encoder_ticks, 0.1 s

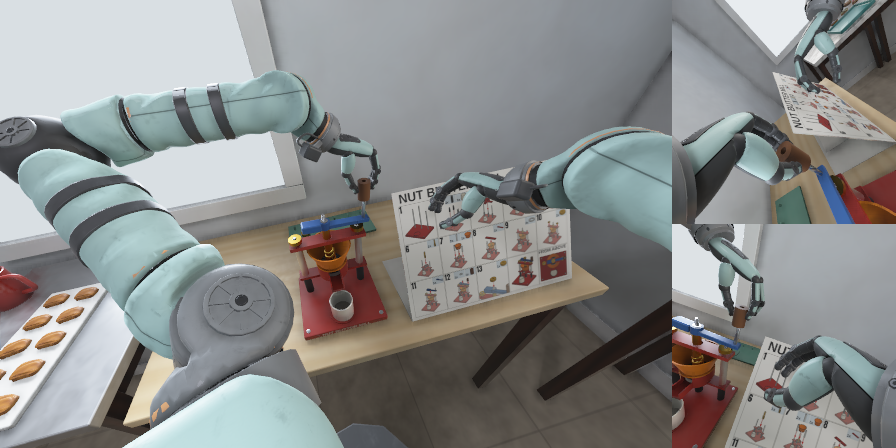R joints 99 16 -59 79 106 -58 48, 427 242 1109, -32 39 -86, 54 82 17, 26, tips 13 20 105, 20 59 105, 6 59 105. L joints 74 135 -55 130 134 -54 21, 367 380 1137, 8 -3 -100, -97 24 -9, 17, tips 13 -23 104, 18 -54 106, 4 -52 105. Torso joints 231. Base. Head 55 35. Camera 117 75 1366, 39 67 -63, 81 -57 -11
3173,2230,1378,2945,3255,1391,2589,26,13,20,105,20,59,105,6,59,105,2895,3584,1421,3525,3574,1429,2284,17,13,-23,104,18,-54,106,4,-52,105,231,0,0,2048,2674,2442

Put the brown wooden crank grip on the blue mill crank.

3173,2230,1378,2945,3255,1391,2588,26,13,20,105,20,59,105,6,58,105,2895,3581,1419,3520,3577,1428,2281,3,15,-38,100,17,-41,101,4,-50,104,231,0,0,2048,2674,2442
